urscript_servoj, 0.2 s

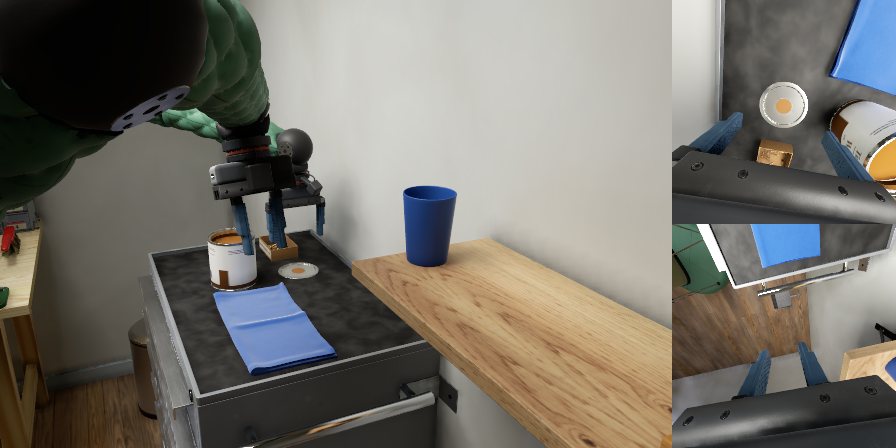R joints 134 42 -118 125 -70 91 -19, 600 -184 1232, 5 -27 -96, 100 2 5, 39. L joints 110 48 -116 99 -79 78 -43, 813 288 1059, 0 1 -100, -100 0 0, 110. Torso joints 704. Camera 387 -941 1529, 37 87 -33, 92 -40 -1
servoj([2.3383, 0.7348, -2.0582, 2.1750, -1.2177, 1.5820, -0.3288]) # right
rq_move(165) # right
servoj([1.9214, 0.8321, -2.0178, 1.7279, -1.3762, 1.3556, -0.7515]) # left
rq_move(0) # left
set_torso([0.704])

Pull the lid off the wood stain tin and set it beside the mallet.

servoj([1.9749, 0.8597, -1.9897, 1.7321, -1.3392, 1.4282, -0.7731]) # left
